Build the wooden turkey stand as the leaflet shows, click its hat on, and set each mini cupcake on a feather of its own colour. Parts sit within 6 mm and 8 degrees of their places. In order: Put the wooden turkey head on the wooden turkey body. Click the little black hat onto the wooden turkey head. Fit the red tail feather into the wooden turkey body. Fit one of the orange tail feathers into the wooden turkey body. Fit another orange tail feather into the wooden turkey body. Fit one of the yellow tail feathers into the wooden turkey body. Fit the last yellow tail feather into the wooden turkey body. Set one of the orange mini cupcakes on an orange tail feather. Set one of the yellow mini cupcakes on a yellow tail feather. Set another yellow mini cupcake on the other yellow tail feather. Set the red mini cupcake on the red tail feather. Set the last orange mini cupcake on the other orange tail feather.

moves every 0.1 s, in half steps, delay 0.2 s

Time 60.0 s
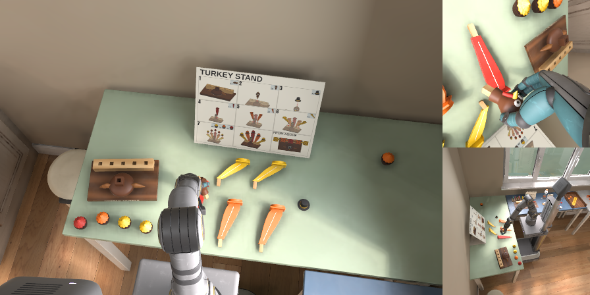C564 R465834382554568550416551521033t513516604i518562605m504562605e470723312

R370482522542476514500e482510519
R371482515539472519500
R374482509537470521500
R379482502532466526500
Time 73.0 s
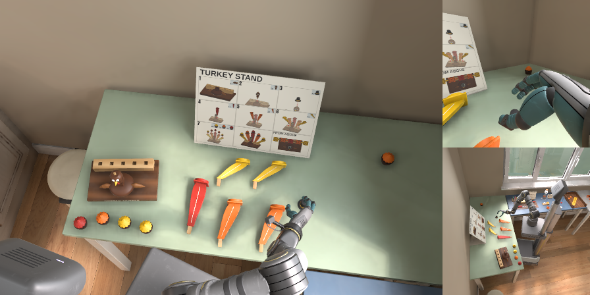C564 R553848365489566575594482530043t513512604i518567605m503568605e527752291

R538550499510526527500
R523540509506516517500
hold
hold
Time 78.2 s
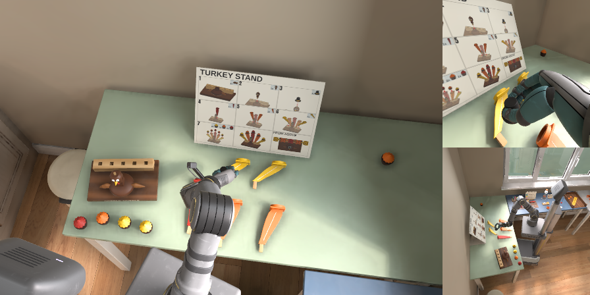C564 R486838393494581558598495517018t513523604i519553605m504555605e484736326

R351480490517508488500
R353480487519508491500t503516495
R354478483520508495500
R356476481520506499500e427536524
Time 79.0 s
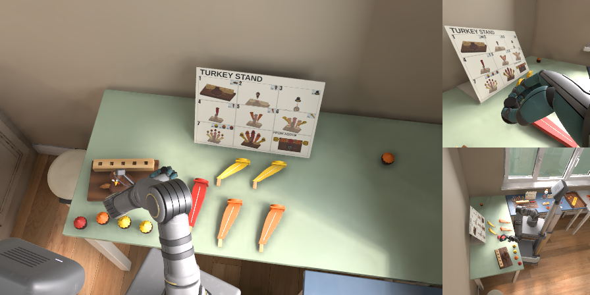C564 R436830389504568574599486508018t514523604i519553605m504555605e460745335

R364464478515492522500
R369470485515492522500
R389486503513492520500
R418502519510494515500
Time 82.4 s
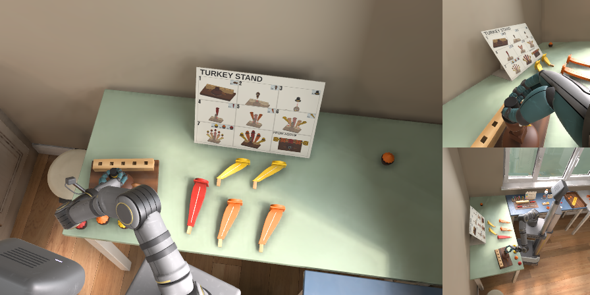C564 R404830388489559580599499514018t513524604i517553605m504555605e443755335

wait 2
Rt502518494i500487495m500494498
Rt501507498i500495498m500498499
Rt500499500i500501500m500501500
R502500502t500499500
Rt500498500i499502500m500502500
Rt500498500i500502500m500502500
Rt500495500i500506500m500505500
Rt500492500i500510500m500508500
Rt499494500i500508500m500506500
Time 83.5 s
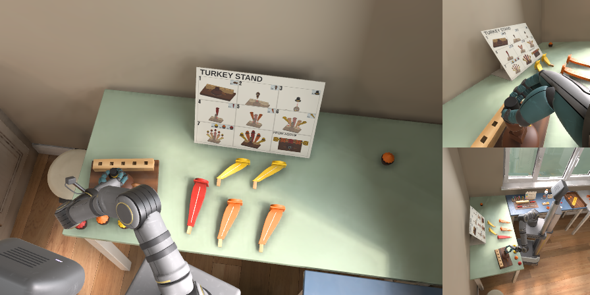C564 R404830388489559580599499514025t513520604i517557605m504559605e443755335

hold
hold
hold
R504498497
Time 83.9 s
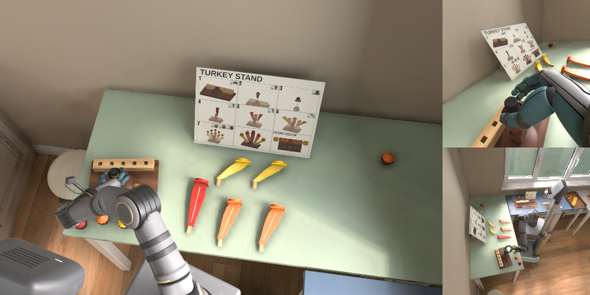C564 R404830388489559580599499514038t513514604i517565605m504565605e443755335

R506486481
R509468462
R519452443496502499500
R530446435490504497500t500498500i501502500m500502500
R546464455479508493500t500492500i501508500m500508500
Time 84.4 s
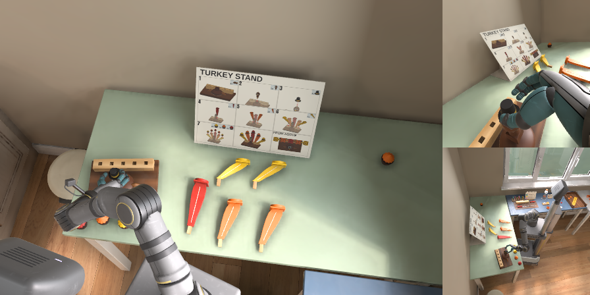C564 R406825382490560580599499514038t513514604i517565605m504565605e445751333

R563490486468512490500t500488500i500511500m500512500
R575514514460516487500
R581528530454516488500
R585532533452516490500
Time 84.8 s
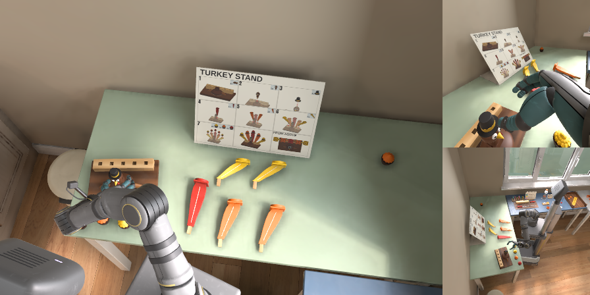C564 R416824379498573569600496507059t512503604i517575606m503576605e451745332

R589534532453514492500
R591534530453514494500
R593534528453512496500
R594536524452512500500
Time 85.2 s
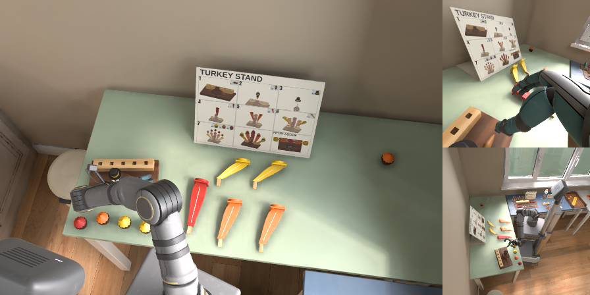C564 R428829383506586550600492502062t512502604i517576606m503577605e459746335

R596538521452512502500
R593536518452512506500
R591536516452512506500
R587532515455514508500
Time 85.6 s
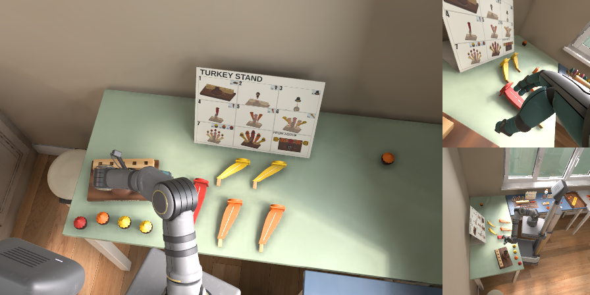C564 R443836386508597524600493497062t512502604i517576606m503577605e468749338

R585530515455516510500
R583524515455516512500
R583520517455518512500
R583518515455518512500
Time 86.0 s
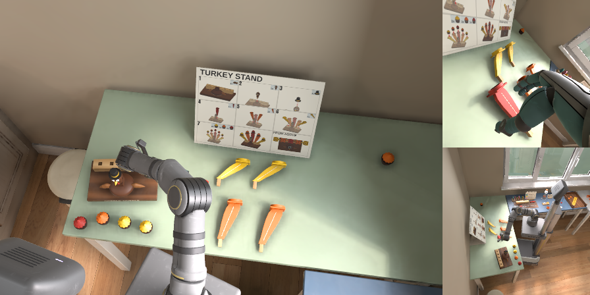C564 R457841388504600498599496490062t512502604i517576606m503577605e475754341

R581520513457520512500
R565538503465518511500
R546556494475514509500
R525552489
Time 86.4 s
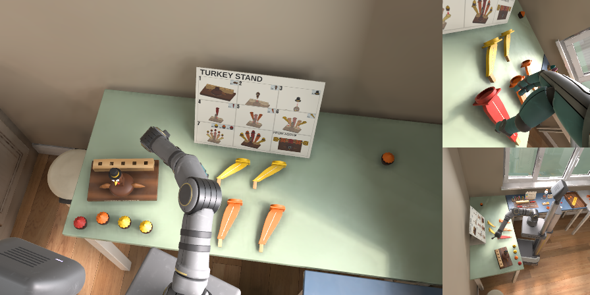C564 R469845389495597474598499480062t513502604i517576606m503577605e480763343

hold
R505512495
hold
hold
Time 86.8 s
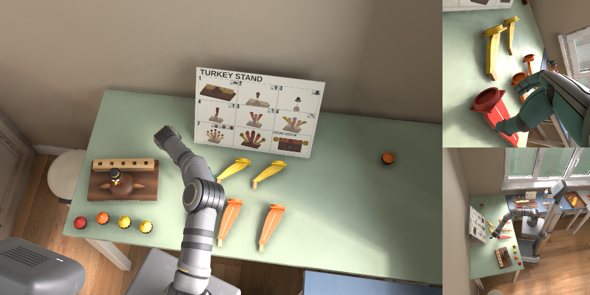C564 R472851388492595469597500477062t513502604i517576606m503577605e481768345

hold
R497524490
R493548481t500502500i500498500m500497500
R491566475t500506500m500498500
R493564477t500502500i500499500m500498500
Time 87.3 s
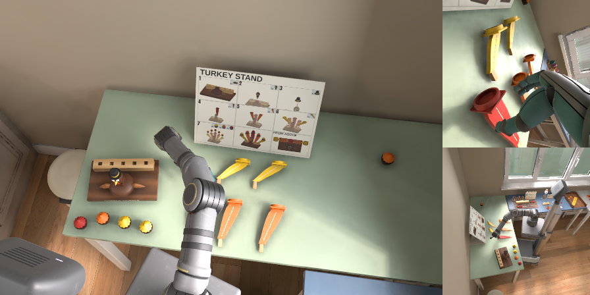C564 R472853387492595469597500477062t513502604i517576606m503577605e481770345

R496544484i500499500
hold
hold
Rt500503500i500498500m500497500
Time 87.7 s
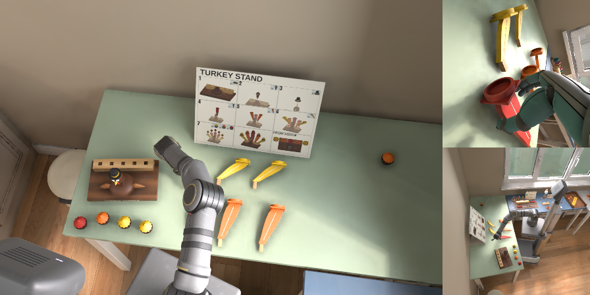C564 R470863384492595469597500477057t513505604i517574605m504575605e481773346

Rt500506500i500496500m500495500
Rm500495500
Rt500505500i500496500m500495500
Rt500505500i500496500m500495500
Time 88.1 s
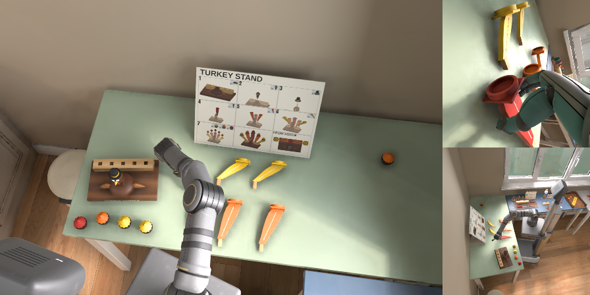C564 R470863384492595469597500477051t513508604i517572605m504571605e481773346

Ri500495500m500495500
Rt500500501i500495500m499500500
Ri501500500m500499500
Rt500506500i500498500m500498500
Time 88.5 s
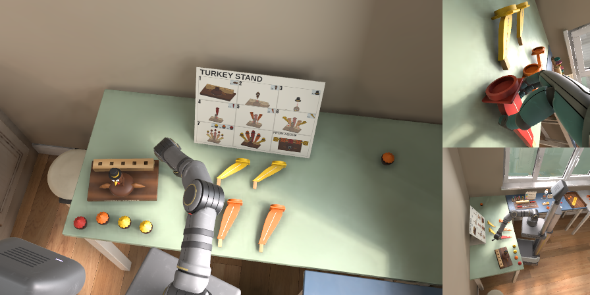C564 R470863384492595469597500477044t513511604i517567606m504567605e481773346

Rt501514498i500495499m500496499
Rt501517497i500491499m500495499
hold
Rt501515497i500489498m500492498
hold
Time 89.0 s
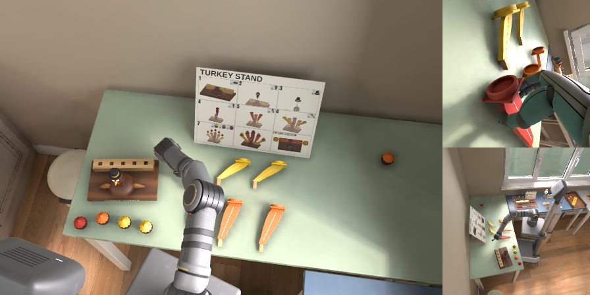C564 R470863384492595469597500477041t513513605i518567605m503567605e481773346

hold
R498466502502500498500t501516497m501494499
R493434507505498495500
R482404519517496490500
R470394530528494484500
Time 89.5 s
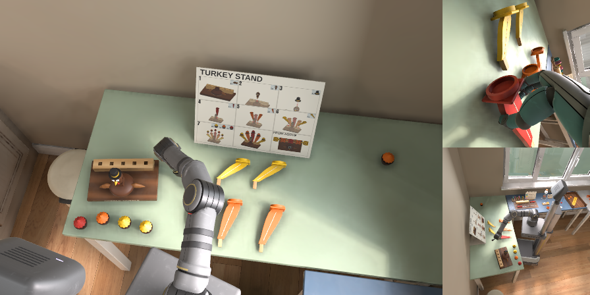C564 R470857384494595471597499477041t513512604i518566605m504566605e481771345

R457398538538492481500
R447410543544492480500
R439418544546492482500
R433422545548492481500e454468490
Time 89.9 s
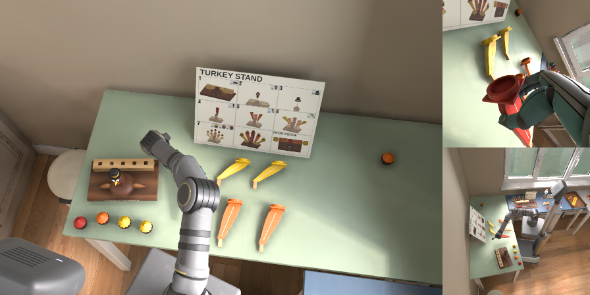C564 R464843390503599487598494480041t513512604i518566605m504566605e477760343

R427422544548492483500
R421422541549492487500
R416422537551494489500
R412426534552494493500
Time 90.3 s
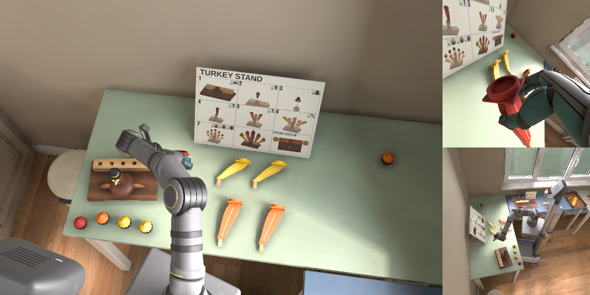C564 R453831399513598515598490482041t513512604i518566605m504566605e469755341

R409432528552494495500
R406440523550492495500
R407448516550490497500
R409458510550490497500
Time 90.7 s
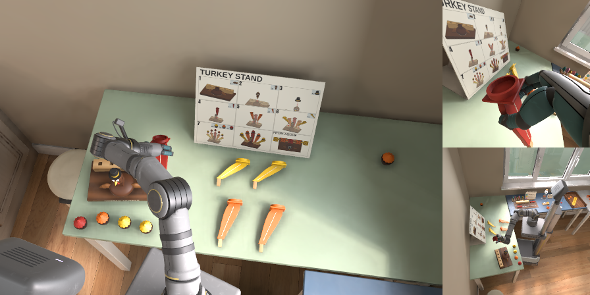C564 R438819405516589542598491483041t513512604i518566605m504566605e460752339

R411466502550488499500
R413474496551488501500
R416482489551486501500
R417490485549484504500
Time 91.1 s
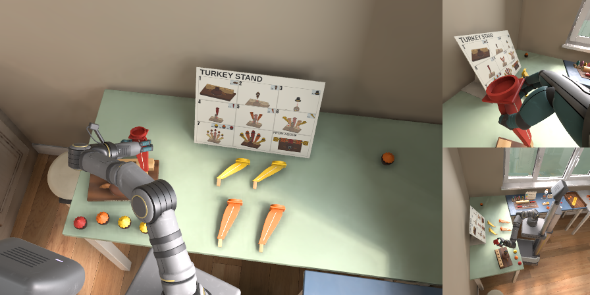C564 R423813407513574566599494487041t513512604i518566605m504566605e451752336

R419502485549482504500
R423512486547480504500
R439532500537484503500
R459548514527488502500
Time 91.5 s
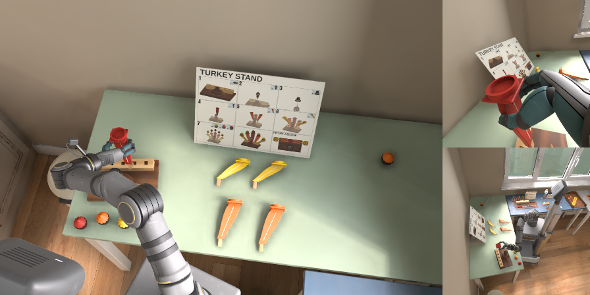C564 R408812405504550586600498496041t513512604i518566605m504566605e443754334

R480542519
R491526511
R499508504502498500500
hold
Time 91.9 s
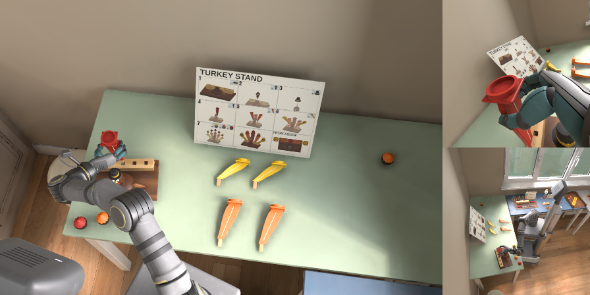C564 R404818407500543590600499500041t513512604i518566605m504566605e438760334

hold
hold
R504502499498500502500
R504504501496502503500
R504508501
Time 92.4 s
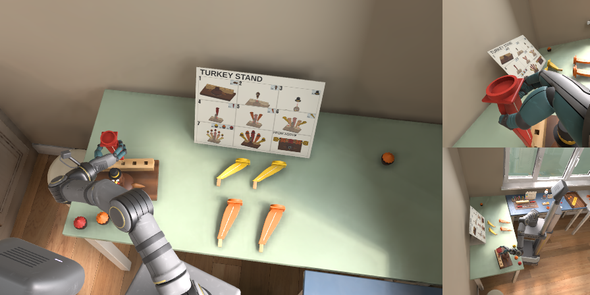C564 R404818407500543590600499501041t513512604i518566605m504566605e438761334

R504510499
R502508500
R502506500
R502504500
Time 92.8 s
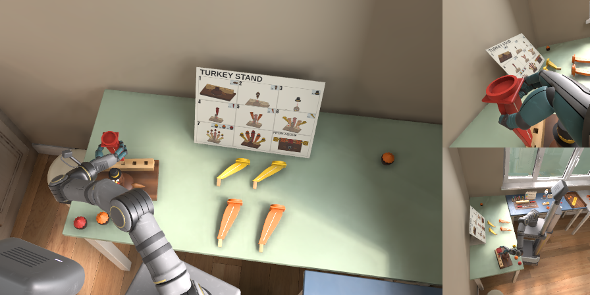C564 R404820407500544590600500500041t513512604i518566605m504566605e438761335

R502504500
R502504500t502516497i499491499m499494499
R502506500
hold
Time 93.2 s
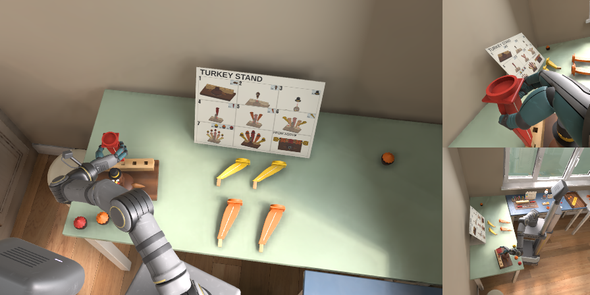C564 R404821407500544590600500500041t513512604i518566605m504566605e438762335

R502506500
R502506500
R502510500
R502510500
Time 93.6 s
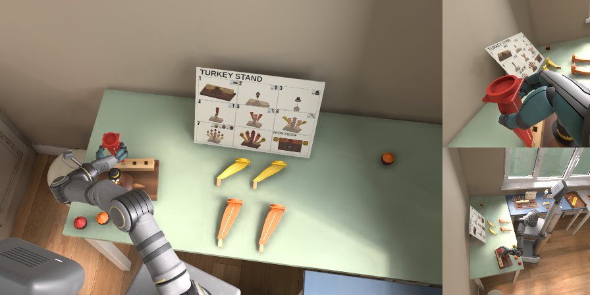C564 R404822407500544590600500500041t513513604i517566605m503567605e437763335

R502512500
R502512500
R502514500
R502512500
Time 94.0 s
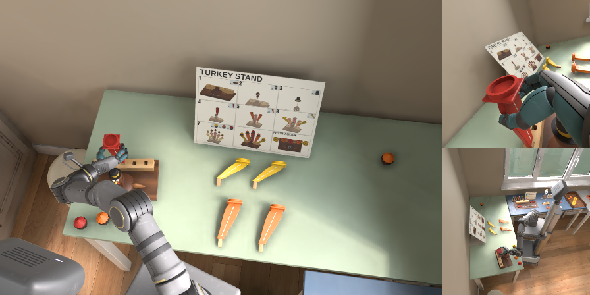C564 R404824407500544590600500500041t513513604i517566605m503567605e437764335

R502512500
R502512500
R502512500
hold
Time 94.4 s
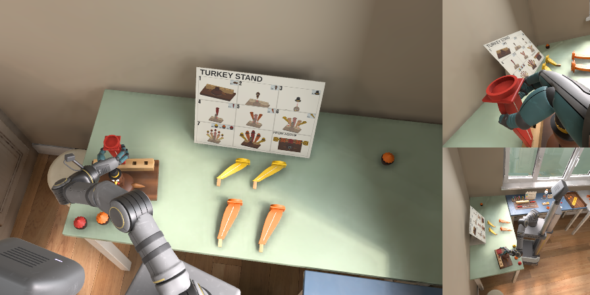C564 R404826407500544590600500500041t513513604i517566605m503567605e437766335

R502504500
R502502500498500502500
R502498500500500500500
hold
R502498500500500500500
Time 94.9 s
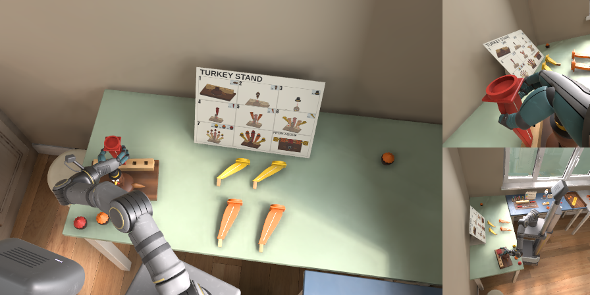C564 R404827407500544590600500500041t514513604i517566605m503567605e436766335

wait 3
Rt500514498i500492499m501494499
Rt500506500i500496500m500498500
Rt500499500i500501500m500501500
hold
Rt500499500i500502500m500502500
Rt500498500i500502500m500502500
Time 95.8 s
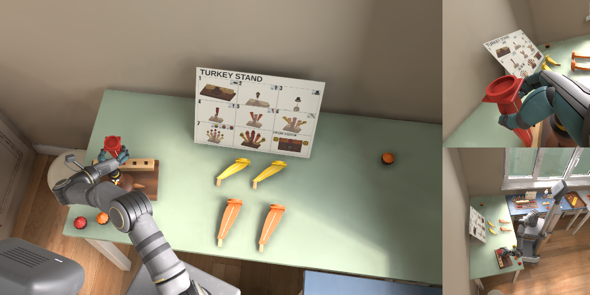C564 R404827407500544590600500500045t513511605i517568605m503569605e436766335

Rt500495500i500505500m500505500
Rt500493500i500506500m500506500
Rt500495500i500504500m500504500
Ri500502500
hold
R504488481
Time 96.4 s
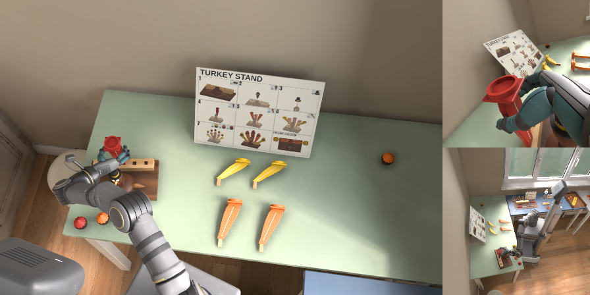C564 R404827407500544590600500500056t513505605i518574605m503574605e436766335

R504476457
R517462431494502501500
R533454417488506500500t500499500i500502500m500502500
R567462428478510499500
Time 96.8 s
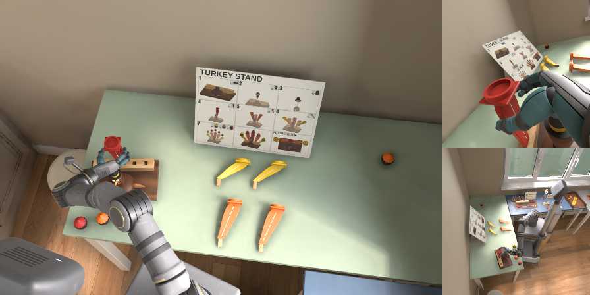C564 R405823400500545589600500499057t513505605i518574605m503574605e438761335

R600480450467516498500
R626498473457520498500t500499500
R638508488453522498500
R642512493452522500500
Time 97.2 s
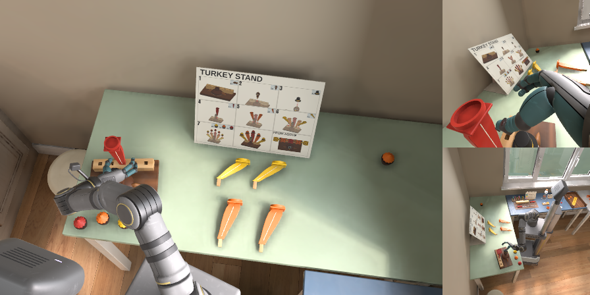C564 R418820392506558581600499493059t513504605i518576605m503575605e448749334

R645516495452522502500
R647518494452522502500
R647522494452520504500
R646524492454520506500
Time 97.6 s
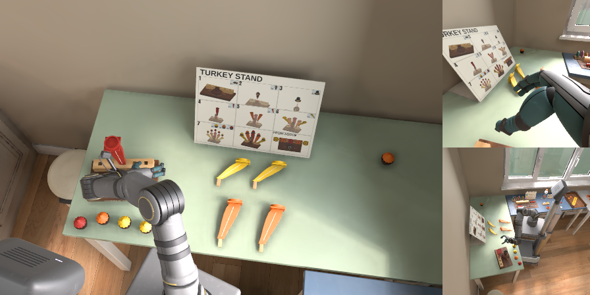C564 R441824391515577562598496482060t513503605i518576605m503576605e462743333

R646526490455520508500
R645528487455518510500e584496491
R647528482455518512500
R646530478457516514500
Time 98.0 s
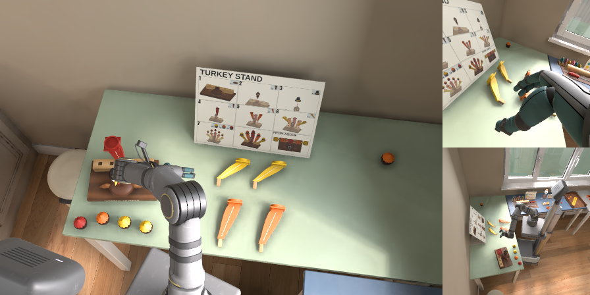C564 R464828388517591538596494472060t513503605i518576605m503576605e475741332

R646530474460516516500
R643532471460514517500
R643530467460512519500
R642530463461510521500
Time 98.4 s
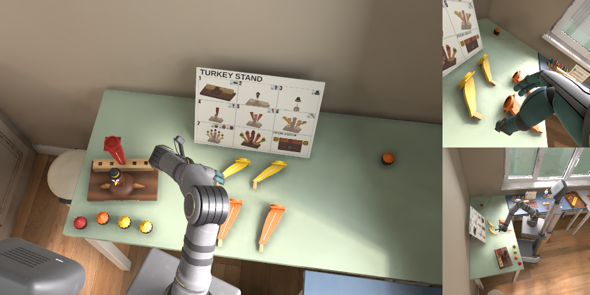C564 R487834384511598515594494465060t513503605i518576605m503576605e487742330

R644528460463510523500
R644528458465508523500
R643528455465508525500
R639530451465506525500
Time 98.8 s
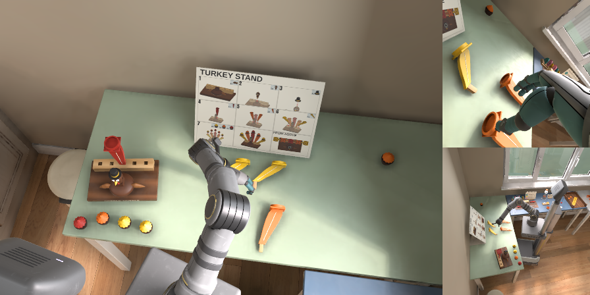C564 R513839376497599490592499460060t513503605i518576605m503576605e499745327

R634536450467506525500
R608550451472504520500
R576564453480504515500
R540556466
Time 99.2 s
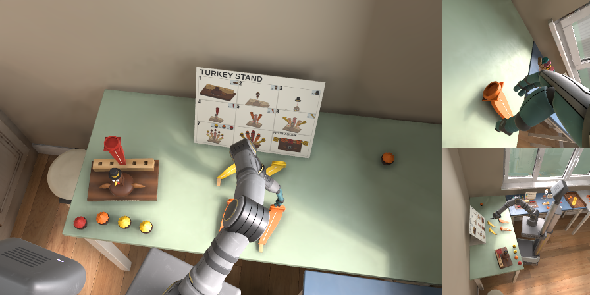C564 R531844369485596475590503457060t513503605i518576605m503576605e509753325

R517536479495500505500
hold
hold
hold
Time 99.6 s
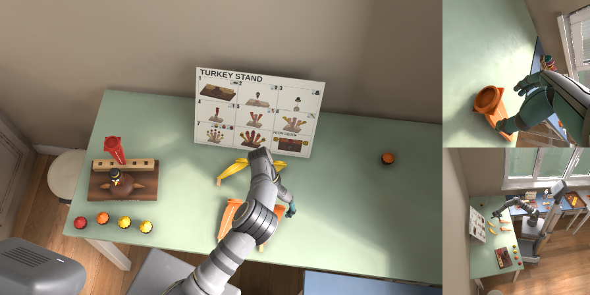C564 R536852364481593470590505457060t513503605i518576605m503576605e512758326

hold
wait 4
R493524493
R488548485500502500500t500502500i500497500m500497500
R483566480t500503500i500498500m500499500
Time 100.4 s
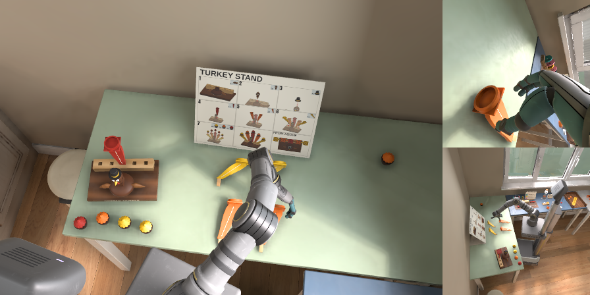C564 R536852364481593470590504457060t513503605i518576605m503576605e512758326

R485562480t500508500i500495500m500497500
R490544485t500501500i500499500m500499500
Rt500506500i500495500m500497500
Rt500498500i500501500m501500500
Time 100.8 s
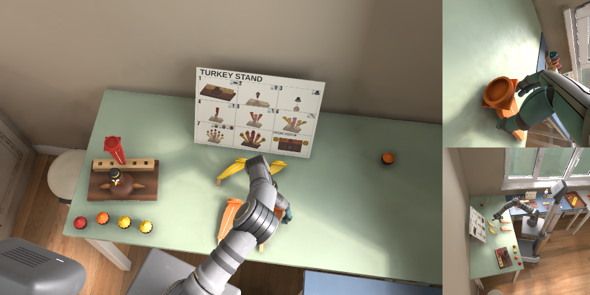C564 R533862361481593470590504456052t513508605i518572605m503573605e513763327

Rt500501500i500498500m500497500
Rt500504500i500495500m500495500
Rt500504500i500495500
Rt500504500i500495500m500495500
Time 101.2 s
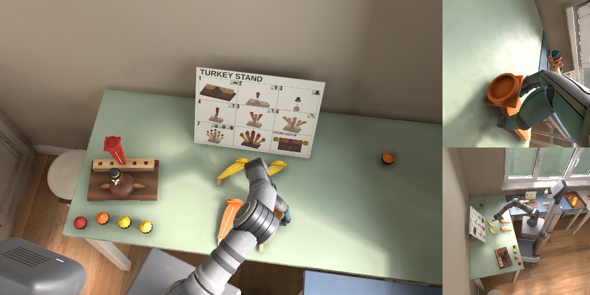C564 R533863361481593470590504456046t513510605i517568605m503569605e513763327

Rt500504500i500495500m500495500
Ri500495500m500495500
Rt500499500i500501500m500495500
Rt500503500i500498500m500499500
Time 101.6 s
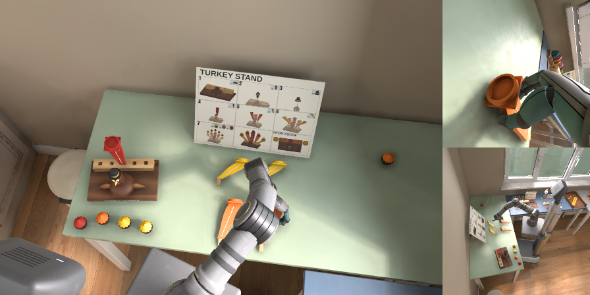C564 R533863361481593470590504456041t513512605i518565606m503565606e513763327

Rt500509499i500495499m500498499
Rt501516497i500490498m500497498
Rt501517497i500490498m500496498
Rt501517497i500489498m500494499
